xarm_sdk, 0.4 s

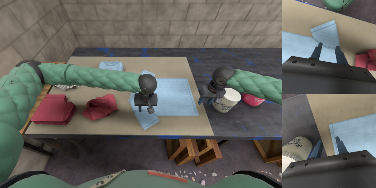R 538 -370 925, 0 0 -100, 0 100 0, 43. L 491 -26 924, 0 0 -100, 0 100 0, 43. Base. Head 0 52. Camera 137 -4 1518, 62 0 -79, 0 -100 0
right.set_servo_cartesian([538.4, -369.6, 925.2, -179.9, 0.0, 179.8])
right.set_gripper_position(332)
left.set_servo_cartesian([490.7, -26.4, 924.3, 179.8, 0.2, 179.7])
left.set_gripper_position(332)
base.move(0.0, 0.0, 0.0)
head.move(0.0, 51.5)

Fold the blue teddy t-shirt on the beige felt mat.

right.set_servo_cartesian([521.5, -346.8, 884.4, -179.9, 0.0, 179.9])
right.set_gripper_position(309)
left.set_servo_cartesian([450.3, -35.5, 883.6, 179.8, 0.1, 179.7])
left.set_gripper_position(309)
base.move(0.0, -0.1, 0.0)
